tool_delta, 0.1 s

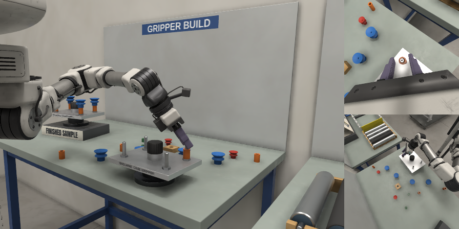R 47 213 800, 56 82 14, 25 0 -97, 37. Base. Camera 335, 0 16 99, 100 -2 0

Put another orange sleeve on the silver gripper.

R518496490500501500500 B500500500
